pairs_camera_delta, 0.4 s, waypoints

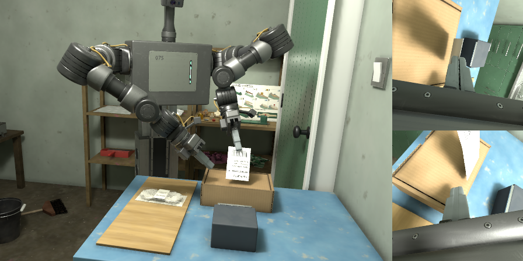R 45 116 1071, 71 67 21, 45 -21 -87, 0. L 146 59 1096, 16 89 -43, -7 -43 -90, 0. Base. Camera 1329, 5 -97 -24

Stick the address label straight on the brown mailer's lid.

R: position x=+0 y=+0 z=+0 rotation rx=+0.0 ry=+0.0 rz=-0.1 | L: position x=-2 y=+1 z=+0 rotation rx=+0.1 ry=+0.0 rz=+0.0 grip=+1 | base forward=+0 left=+0 turn_left=+0.0
